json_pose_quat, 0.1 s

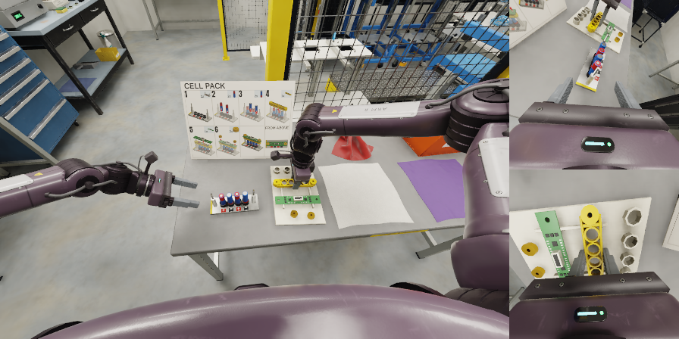R 502 -194 31, 0 0 -100, 100 -7 0, 31. L 444 153 101, 2 -83 -56, -94 -21 28, 80. Base. Head -6 53. Camera 130 -6 621, 60 -6 -80, -10 -100 0
{"right": {"position": [0.502, -0.194, 0.031], "rotation": [0.000, 0.733, 0.680, 0.001], "gripper": 0.031}, "left": {"position": [0.444, 0.153, 0.101], "rotation": [0.381, 0.727, -0.501, 0.274], "gripper": 0.080}, "base": [0.000, 0.000, 0.000], "head": [-0.099, 0.919]}

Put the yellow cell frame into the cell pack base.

{"right": {"position": [0.502, -0.194, 0.030], "gripper": 0.000}, "left": {"position": [0.444, 0.161, 0.095], "rotation": [0.378, 0.682, -0.541, 0.315], "gripper": 0.084}}
